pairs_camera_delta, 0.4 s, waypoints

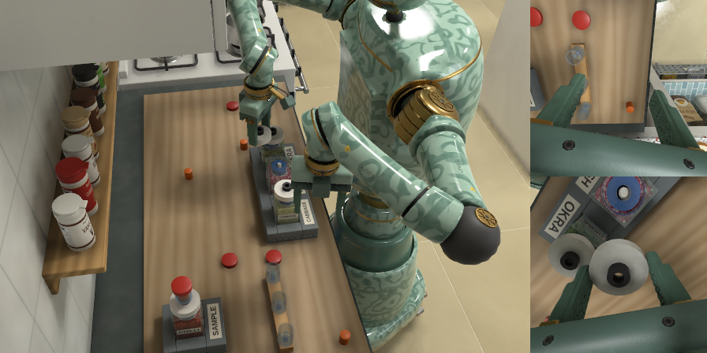R -14 -108 1298, 0 70 72, -44 64 -63, 58. L 106 62 1054, 1 70 71, 100 5 -6, 70. Base. Camera 1037, 0 -70 -71

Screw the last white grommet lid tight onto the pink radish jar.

R: position x=+40 y=+35 z=-20 rotation rx=-0.4 ry=-27.2 rz=-27.3 grip=-4 | L: position x=+0 y=+0 z=+0 | base forward=+0 left=+0 turn_left=+0.0
